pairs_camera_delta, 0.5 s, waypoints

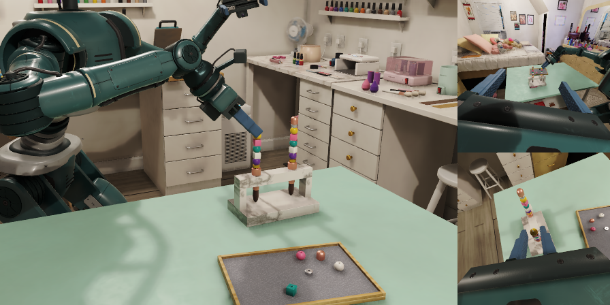R 50 -50 998, 67 61 42, 29 31 -91, 25. L 51 -437 1447, 16 41 -90, -97 25 -6, 110. Base. Camera 470, 0 -95 -32

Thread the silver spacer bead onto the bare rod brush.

R: position x=-9 y=+35 z=-50 rotation rx=+0.2 ry=+7.8 rz=+2.0 | L: position x=+0 y=+0 z=+0 | base forward=+0 left=+0 turn_left=+0.0
